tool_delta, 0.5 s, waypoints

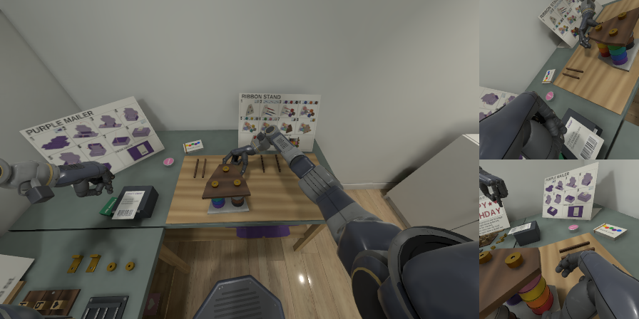R -30 556 444, -34 64 -69, -90 0 44, 66, tips 15 7 124, 24 87 125, 7 88 126, -10 40 66, -22 39 59. L -405 429 264, -1 100 -1, -44 -1 -90, 0, tips 21 -44 80, 18 -48 125, 6 -44 75, -10 -40 66, -23 -38 59. Base. Camera 639, 0 73 68, 100 0 0

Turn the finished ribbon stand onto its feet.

R531499537500500501499t500500500i500500500m500500500r499500500l500500500 L501501499501500500500t500500500i499500500m500500500r500500500l500500500 B500500500
